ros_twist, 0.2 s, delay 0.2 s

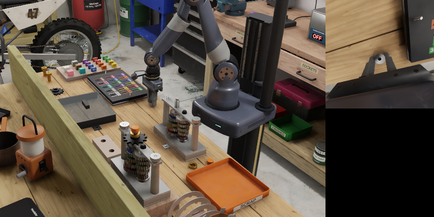R 288 -231 21, -1 0 -100, -18 -98 0, 31. Base. Camera 1420 1095 959, -59 -65 -49, -75 66 3

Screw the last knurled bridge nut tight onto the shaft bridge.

twist: {linear: {x: 0.063, y: 0.141, z: 0.151}, angular: {x: -0.01, y: 0.01, z: 0.55}}
gripper: {position: 0.001}
cmd_vel: {linear: {x: 0.000, y: 0.000}, angular: {z: 0.00}}
